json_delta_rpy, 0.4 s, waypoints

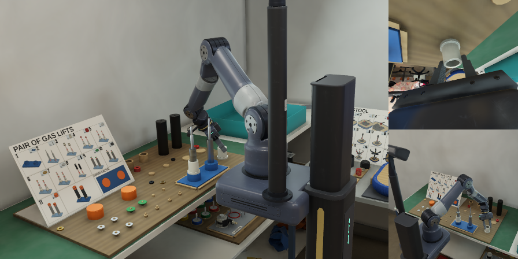R 440 -303 881, -38 -38 -84, 71 -70 0, 40. Base. Camera -616 1249 1589, 58 -75 -31, -80 -60 -6

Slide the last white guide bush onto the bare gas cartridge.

{"arm": {"position": {"x": -1.5, "y": 7.2, "z": 53.0}, "rotation": {"roll": 0.0, "pitch": -0.4, "yaw": -2.0}, "grip": 0.01}, "base": {"forward": 0.0, "left": 0.1, "turn_left": 0.0}}
